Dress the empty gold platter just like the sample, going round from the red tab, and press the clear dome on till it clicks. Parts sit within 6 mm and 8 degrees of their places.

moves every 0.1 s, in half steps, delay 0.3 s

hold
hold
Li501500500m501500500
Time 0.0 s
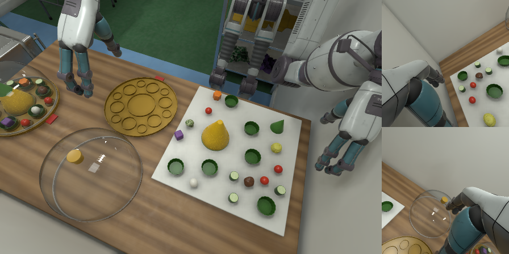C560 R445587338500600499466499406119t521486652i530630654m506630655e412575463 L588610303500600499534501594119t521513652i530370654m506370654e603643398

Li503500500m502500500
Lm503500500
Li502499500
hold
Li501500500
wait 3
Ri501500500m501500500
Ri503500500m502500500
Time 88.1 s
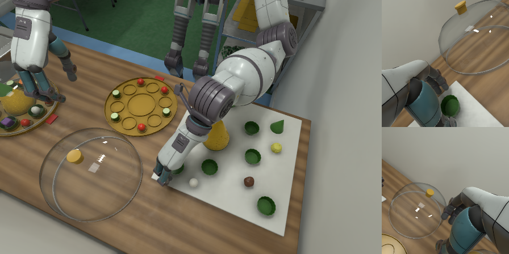C560 R419596332500600499474499403048t521524653i534592655m509592654e367582450 L490643297500600499561501579066t521485653i534399654m509398654e579614403

L498510501t500497500i500505500m500505500
L500506500t500497500i500505500m500505500
Lt500497500i500505500m500505500
Lt500496500i500504500m500505500
Lt500501500i500499500m500501500
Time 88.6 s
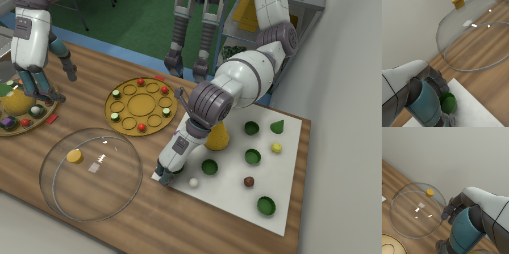C560 R419596332500600499474499403048t521524653i534592655m509592654e367582450 L490647297500600499561501579051t521478653i534407654m509406654e579614404

Lt500497500i499500500
Lt500493499i500502500m500502499
L500492500t501490499i500504500m500504499
L498480501i500504499
L494464518500504500500t501491499i499506499m500506499
L485454544500508500500
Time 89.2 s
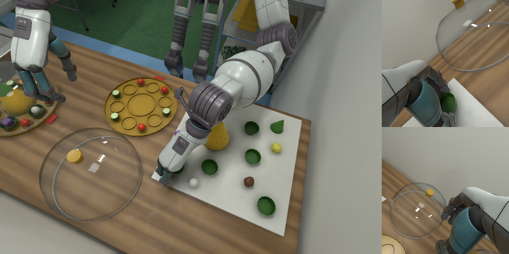C560 R419596332500600499474499403048t521524653i534592655m509592654e367582450 L490647297500600499561501579046t521476653i534410655m509409654e579614404

L474454577500512500500
L466464598502514499500
L463476609502516499500
L461486613502516499500
L459492614503516501500
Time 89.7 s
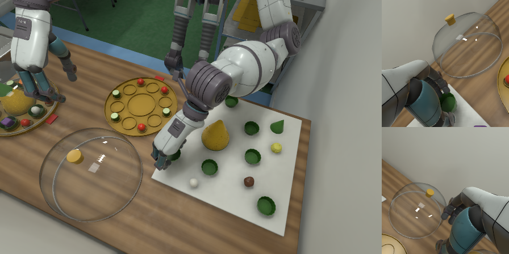C560 R419596332500600499474499403048t521524653i534592655m509592654e367582450 L487638308500600498565501576044t522475653i533411654m509411654e582614405

L460496616503516501500
L460498616503516501500
L460500616502518499500
L459504614502518499500
L461506613503516501500
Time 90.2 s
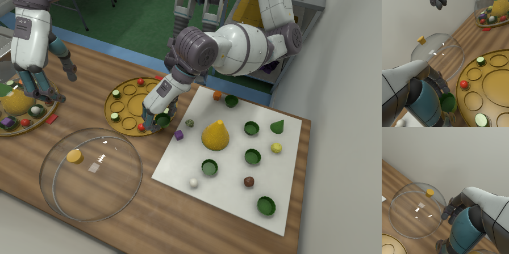C560 R419596332500600499474499403048t521524653i534592655m509592654e367582450 L477635336500600498575501566044t522475653i533411654m509411654e587619411

L462512615503516501500
L461514613503516501500
L463524605502516499500
L468532590502514499500
L479540565503510501500
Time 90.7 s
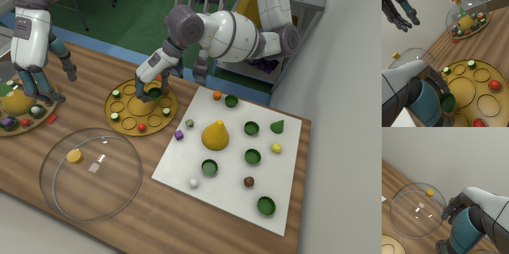C560 R419596332500600499474499403048t521524653i534592655m509592654e367582450 L468636364500600498584501555044t522475653i533411654m509411654e589624418

L489540535
L496532512
hold
hold
hold
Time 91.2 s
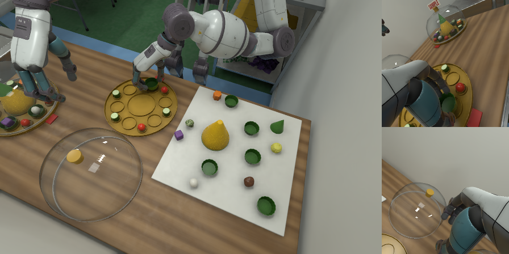C560 R419596333500600499474499403048t521524653i534592655m509592654e367582450 L462645381500600499588500548044t522475653i533411654m509411654e588630424

L503508501
L504514502
L504516502
L500512500
L499508498
Lt499491499
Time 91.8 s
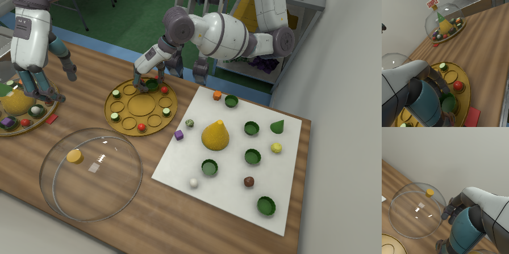C560 R419596332500600499474499403048t521524653i534592655m509592654e367582450 L462647382500600500588500548044t522475653i533411654m509411654e589631426

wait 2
Lt500495500i500502500m500502500
Lt501500500i500499500m500501500
Lm500499500
Lt500501500i500499500
Li500499500m500499500
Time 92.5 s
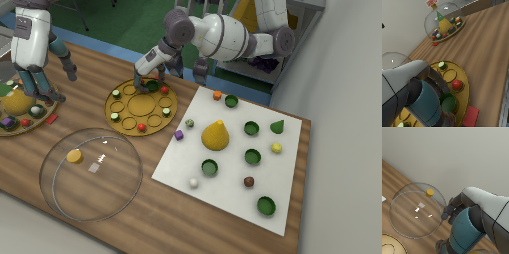C560 R419596333500600499474499403048t521524653i534592655m509592654e367582450 L462648382500600499588501548045t521476654i533411655m509411655e589631427

L500500500500498500500t500501500i500499500m500498500
Lt500505500i500495500m500494500
L500498500t499508500i500491500m500489500
L500488500t499508500i500491500m500486500
L502474496t500504500m499488500
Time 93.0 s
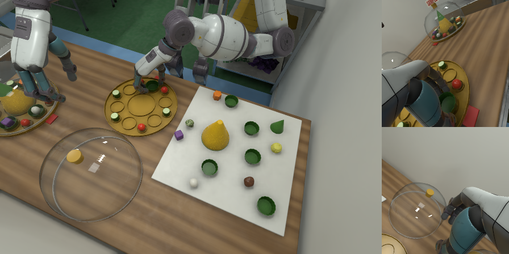C560 R419596332500600499474499403048t521524653i534592655m509592654e367582450 L462649382500600499587500549048t522478654i534409655m509409654e589631427

L517454485500498500500t500503500m499494500
L536438471499496498500i500499500m500502500
L560436452500494500500m500504500
L574444441500492500500m500504500
L583454433502492499500
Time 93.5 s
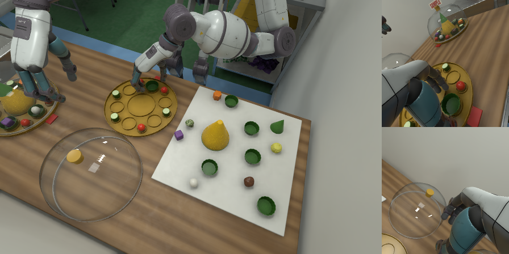C560 R419596332500600499474499403048t521524653i534592655m509592654e367582450 L465642380500600499587501550069t521486654i534399655m509394654e589630425

L585458432502492499500t500499500
L586460429500490500500
L586464429500490500500
L586466429500490500500
L587466428500492500500
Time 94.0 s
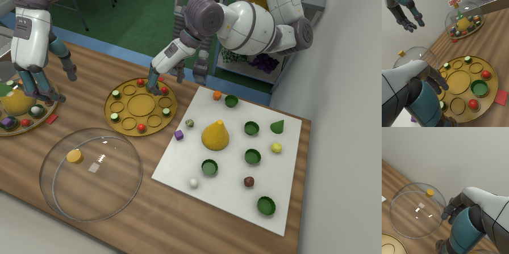C560 R419596332500600499474499403048t521524653i534592655m509592654e367582450 L483629364500600500584500555067t521486654i534399655m509398654e601620421

L588468430499492498500
L588470430499490498500
L587474428500490500500
L589474427500490500500
L591480426500490500500
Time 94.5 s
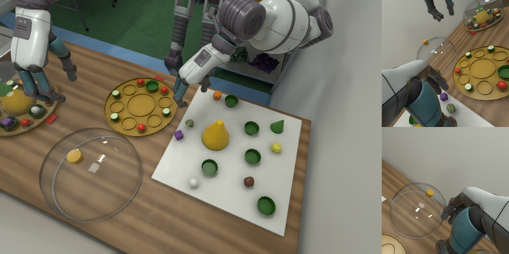C560 R419596332500600499474499403048t521524653i534592655m509592654e367582450 L505621347500600499579500561066t521485654i534399655m509398654e614610420

L589486427499490498500
L589494427499492498500
L590502429499492498500
L590518429500490500500
L585534432500490500500
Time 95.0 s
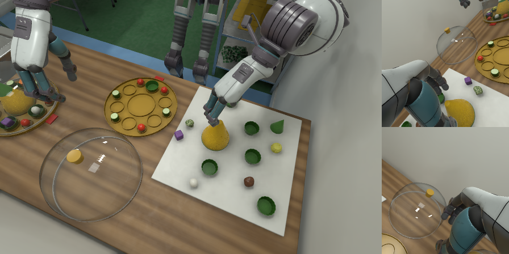C560 R419596332500600499474499403048t521524653i534592655m509592654e367582450 L527616328500600500574500568066t521485654i534399655m509398654e622601421

L576556440499492498500
L565576449497494499500
L545592463499494498500
L529592478
L511580491
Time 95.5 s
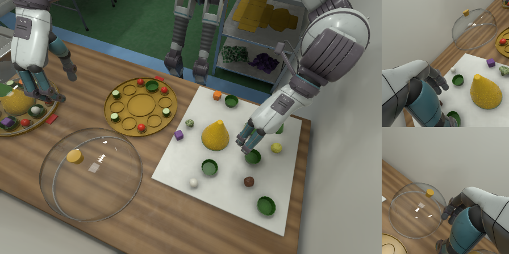C560 R419596332500600499474499403048t521524653i534592655m509592654e367582450 L548624311500600500569500573066t521485654i534399655m509398654e625598421

L503560498
L500532500
hold
hold
hold
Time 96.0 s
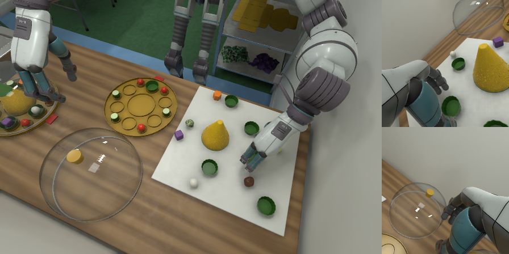C560 R419596332500600499474499403048t521524653i534592655m509592654e367582450 L553642307500600500567500574066t521485654i534399655m509398654e623604424

hold
L497508499t500497500i500503500m500503500
L497518499t500496500i500505500m500505500
L498522501t500496500i500505500m500505500
L500516500t500496500i500505500m500505500
L500508500t500496500i500505500m500505500
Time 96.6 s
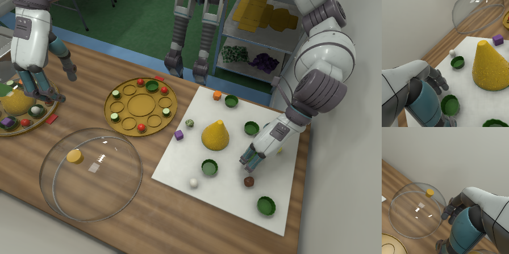C560 R419596332500600499474499403048t521524653i534592655m509592654e367582450 L553644307501600500567500574063t521484654i534401655m509400654e623604425

L500504500t500496500i500505500m500505500
L500502500t500496500i500505500m500505500
Lt500495500i500505500m500505500
Lt500499499i500501500m501500500
Lt500496499i500501500m500501500
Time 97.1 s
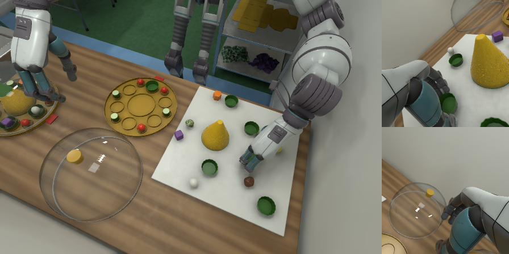C560 R419596332500600499474499403048t521524653i534592655m509592654e367582450 L553647307501600500567500574049t522478654i534409655m509408654e623605425

Lt500492498i500502499m500502499
Lt501490499i499504499m500504499
hold
L500494500t501491499i499505499m500505499
L500482500
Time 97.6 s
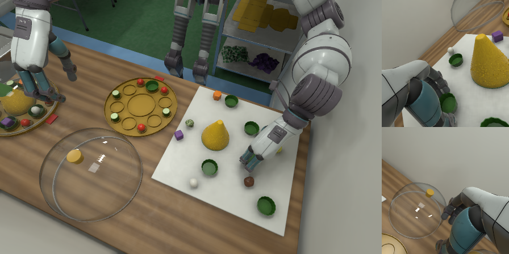C560 R419596332500600499474499403048t521524653i534592655m509592654e367582450 L553647307501600500567500574046t521476653i534410654m509410654e622606425

L498458501
L494430501498502501500
L485406507500504500500
L474396516500506500500
L457398526500510500500
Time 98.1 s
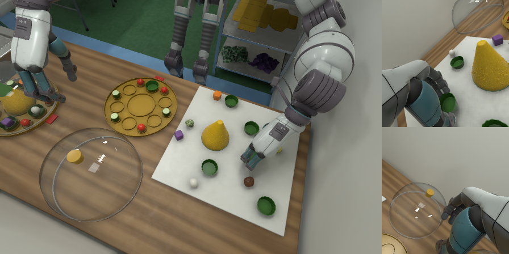C560 R419596332500600499474499403048t521524653i534592655m509592654e367582450 L553642307501600500567500574045t522475653i533411654m509410654e623604425

L442410535500514500500
L427426545503518501500
L415446552503522501500
L406464557503524501500
L403480559500526500500
